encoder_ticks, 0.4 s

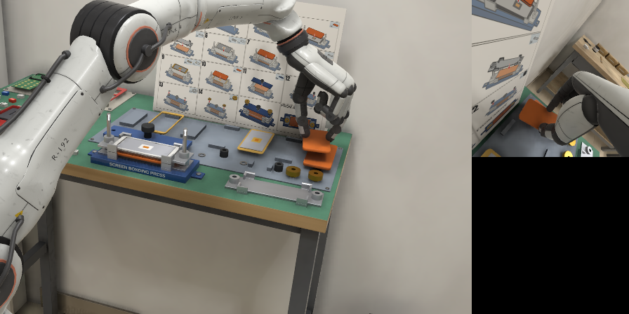R joints 16 42 52 -59 84 46, 759 -312 59, -1 0 -100, 20 -98 0, 18, tips 21 38 177, 21 91 179, 10 63 89, -14 60 80, -31 59 73. Torso joints 309. Base. Camera -388 -464 523, 87 25 -43, 32 -94 9
2229,2525,2642,1380,3003,2569,18,21,38,177,21,91,179,10,63,89,-14,60,80,-31,59,73,309,0,0,2048

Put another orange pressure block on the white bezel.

2226,2393,2764,1457,2914,2470,3,23,59,172,24,71,173,9,64,89,-14,60,80,-30,59,73,309,0,0,2048
